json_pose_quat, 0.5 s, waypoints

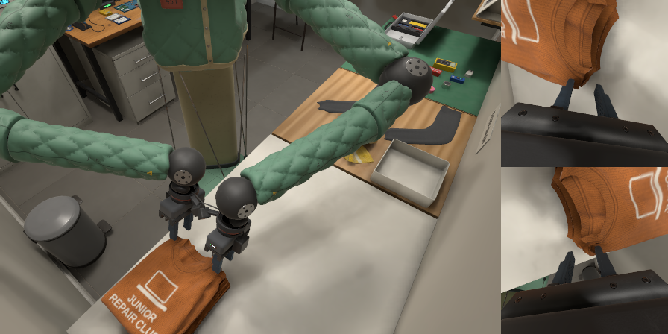R 710 -59 898, 24 -22 -94, 70 -64 33, 39. L 806 49 897, 24 -22 -94, -70 63 -33, 39. Base. Camera 1085 87 1586, -64 7 -77, 11 99 0
{"right": {"position": [0.710, -0.059, 0.898], "rotation": [0.153, 0.902, 0.398, 0.067], "gripper": 0.039}, "left": {"position": [0.806, 0.049, 0.897], "rotation": [0.068, -0.400, 0.901, -0.152], "gripper": 0.039}, "base": [0.000, 0.000, 0.000]}

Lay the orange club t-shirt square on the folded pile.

{"right": {"position": [0.705, -0.055, 0.904], "rotation": [0.128, 0.906, 0.400, 0.057]}, "left": {"position": [0.803, 0.052, 0.904], "rotation": [0.058, -0.402, 0.905, -0.125]}}
